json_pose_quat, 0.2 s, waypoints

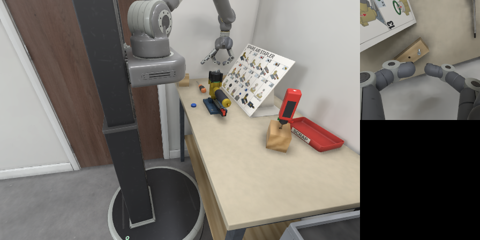R 569 417 948, -1 -1 -100, -86 51 1, 14, tips 0 -20 158, 30 125 157, 0 17 160, -30 123 159. Base. Camera -32 -681 1295, 22 81 -54, 96 -28 -1
{"arm": {"position": [0.569, 0.417, 0.948], "rotation": [0.006, 0.495, -0.869, 0.000], "gripper": 0.014, "thumb": [0.000, -0.020, 0.158], "index": [0.030, 0.125, 0.157], "middle": [0.000, 0.017, 0.160], "ring": [-0.030, 0.123, 0.159]}, "base": [0.000, 0.000, 0.000]}

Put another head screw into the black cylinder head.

{"arm": {"position": [0.572, 0.422, 0.947], "rotation": [0.001, 0.499, -0.866, -0.002], "ring": [-0.030, 0.125, 0.157]}}
